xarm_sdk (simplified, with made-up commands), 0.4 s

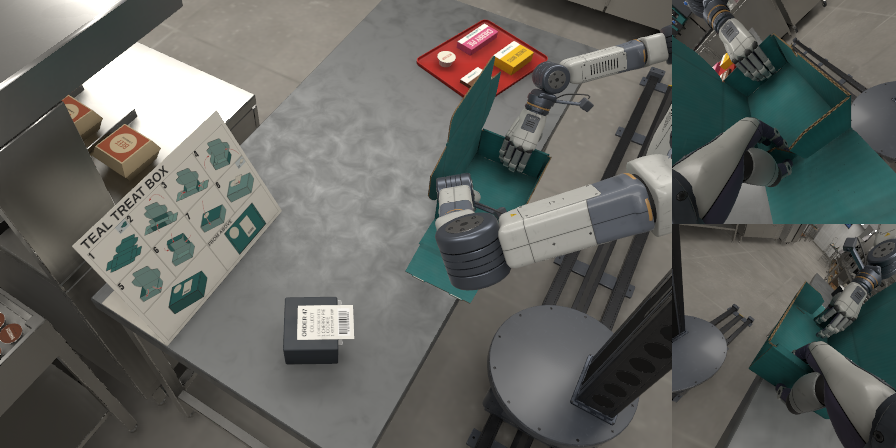R 361 -155 862, 0 0 -100, -3 100 0, 11, tips 15 43 121, 21 69 124, 4 70 123, -12 69 121, -27 75 109. L 410 110 863, 1 11 -99, -3 99 10, 23, tips 15 -44 122, 21 -58 121, 3 -107 125, -12 -102 122, -28 -82 109. Base. Camera 229 964 2010, 31 -50 -81, -85 -53 0
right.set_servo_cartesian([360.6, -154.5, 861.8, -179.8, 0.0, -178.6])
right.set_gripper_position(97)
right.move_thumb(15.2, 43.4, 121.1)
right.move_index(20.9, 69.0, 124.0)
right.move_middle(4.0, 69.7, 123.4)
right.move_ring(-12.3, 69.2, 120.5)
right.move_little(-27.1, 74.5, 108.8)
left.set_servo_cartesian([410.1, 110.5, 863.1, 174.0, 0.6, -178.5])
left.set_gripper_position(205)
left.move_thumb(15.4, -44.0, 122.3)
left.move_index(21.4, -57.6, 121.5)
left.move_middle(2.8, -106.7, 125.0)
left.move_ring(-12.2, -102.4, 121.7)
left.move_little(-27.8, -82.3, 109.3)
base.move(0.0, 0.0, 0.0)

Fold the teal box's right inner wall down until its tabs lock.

right.set_servo_cartesian([363.0, -154.4, 863.9, -180.0, 0.1, -178.7])
right.set_gripper_position(0)
right.move_thumb(20.1, 75.8, 102.3)
right.move_index(20.2, 52.3, 119.3)
right.move_middle(4.0, 61.7, 121.9)
right.move_ring(-12.4, 63.1, 119.6)
right.move_little(-27.1, 70.7, 108.8)
left.set_servo_cartesian([408.5, 113.3, 854.6, 172.1, -0.1, -178.7])
left.set_gripper_position(75)
left.move_thumb(16.2, -53.8, 118.3)
left.move_index(20.9, -50.4, 118.6)
left.move_middle(2.0, -108.5, 125.1)
left.move_little(-27.8, -82.8, 108.9)
